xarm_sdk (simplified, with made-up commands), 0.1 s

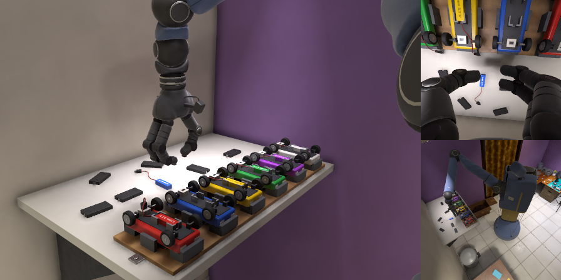R 407 -723 912, -4 -3 -100, 64 76 -5, 35, tips 0 -31 159, 15 26 161, -15 27 160. Base. Camera 356 109 1231, -4 -95 -31, -100 3 3
arm.set_servo_cartesian([407.2, -723.2, 912.0, -177.2, -0.9, 139.9])
arm.set_gripper_position(197)
arm.move_thumb(0.0, -31.0, 158.6)
arm.move_index(15.2, 26.5, 160.6)
arm.move_middle(-15.2, 27.1, 160.4)
base.move(0.0, 0.0, 0.0)

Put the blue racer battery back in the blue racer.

arm.set_servo_cartesian([430.7, -770.0, 907.2, -178.7, -0.6, 139.5])
arm.set_gripper_position(203)
arm.move_thumb(0.0, -32.0, 158.6)
arm.move_index(15.2, 23.5, 159.6)
arm.move_middle(-15.2, 23.1, 159.4)
base.move(-0.1, 0.0, 0.0)
